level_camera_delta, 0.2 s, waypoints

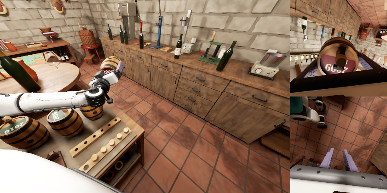R 452 286 18, 0 100 0, 50 0 86, 38. L -200 256 531, -5 2 100, -92 38 -5, 123. Base. Head 20 42. Camera 556, 0 67 74, 100 0 0

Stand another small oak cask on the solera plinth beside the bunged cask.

R500500499500500500500 L508492493502500502490
